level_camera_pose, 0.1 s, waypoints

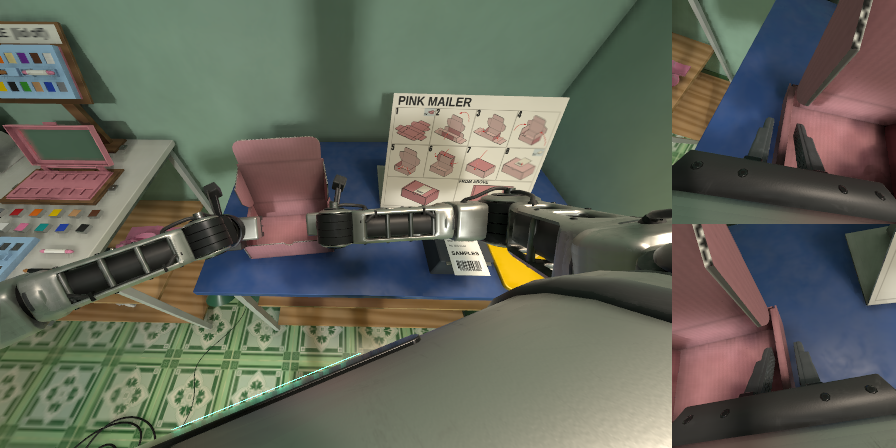R -13 477 351, -5 76 65, 100 -1 9, 28. L -225 476 333, -5 75 66, 100 0 9, 29. Base. Head -19 55. Camera 1312, 0 82 57, 100 0 0
R497619338495576565600499509028 L444619333495575566600500509029 B500500500 E500500

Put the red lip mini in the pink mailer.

R498610332496583556600500508040 L444610328496582557600499509023 E504497
